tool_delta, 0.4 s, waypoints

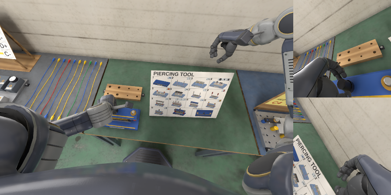R 284 370 381, 0 100 0, -37 0 93, 17, tips 15 31 125, 23 63 125, 6 63 125, -10 40 66, -21 39 60. L -170 606 258, 1 100 0, 27 -1 -96, 32, tips 16 -24 124, 24 -70 125, 6 -71 125, -10 -40 62, -22 -40 56. Base. Head 8 62. Camera 765, 0 88 47, 100 0 0

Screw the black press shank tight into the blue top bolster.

R499500501500500500501t500500500i500499500m500500500r500500500l500500500 L501500500501499457501t500500500i500499500m500500501r500500502l500500502
